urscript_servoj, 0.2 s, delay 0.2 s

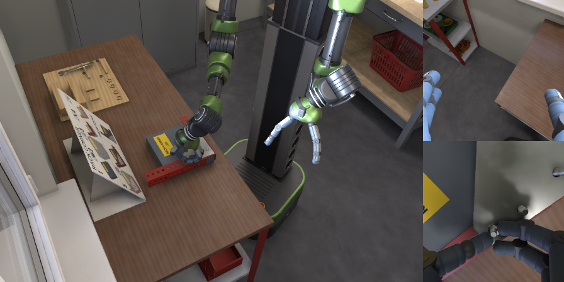R joints -30 20 65 -40 -83 -90, 556 -26 65, 0 0 -100, -57 82 0, 1, tips 0 -9 130, 12 13 132, -12 6 130. L joints 28 3 134 49 -108 80, 512 338 367, 62 16 -77, 12 -99 -11, 126, tips 0 75 145, 12 -74 147, -12 -74 147. Torso joints 773. Base. Camera 1267 600 1229, -54 -39 -74, -63 78 4
servoj([-0.5260, 0.3482, 1.1393, -0.6977, -1.4552, -1.5746]) # right
rq_move(252) # right
set_thumb([0.000, -0.009, 0.130]) # right
set_index([0.012, 0.013, 0.132]) # right
set_middle([-0.012, 0.006, 0.130]) # right
servoj([0.4907, 0.0539, 2.3380, 0.8474, -1.8842, 1.4014]) # left
rq_move(0) # left
set_thumb([0.000, 0.075, 0.145]) # left
set_index([0.012, -0.074, 0.147]) # left
set_middle([-0.012, -0.074, 0.147]) # left
set_torso([0.773])
set_base([0.000, 0.000, 0.0000])

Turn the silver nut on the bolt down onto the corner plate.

servoj([-0.4747, 0.5631, 0.7929, -0.4820, -1.8586, -0.7919]) # right
rq_move(255) # right
set_thumb([0.000, -0.003, 0.125]) # right
set_index([0.012, 0.003, 0.127]) # right
set_middle([-0.012, 0.003, 0.127]) # right
servoj([0.4916, 0.0543, 2.3376, 0.8486, -1.8843, 1.4015]) # left
set_base([0.000, 0.000, 0.0002])
